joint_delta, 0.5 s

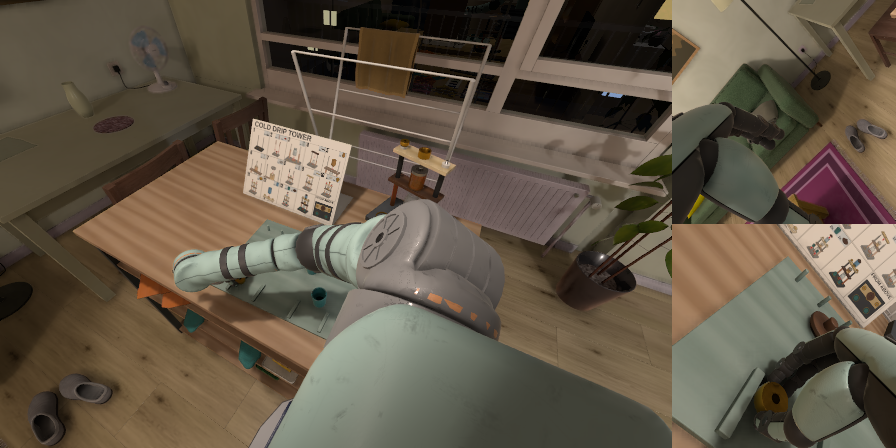R joints 35 31 -45 67 57 -120 163, 471 -333 23, 0 0 -100, 0 -100 0, 22, tips 13 23 104, 21 58 105, 5 57 105. L joints 81 86 -47 106 119 -103 73, 461 320 527, 0 0 -100, -100 0 0, 81, tips 13 10 103, 18 -89 104, 3 -90 105. Torso joints 424. Base. Head -63 46. Camera 32 -71 698, 31 -62 -72, -89 -46 1

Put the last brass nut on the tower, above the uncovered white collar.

R444422664496349478410485t500509498i499496499m500496498 L499500500500500501500500 B500500500 E501500
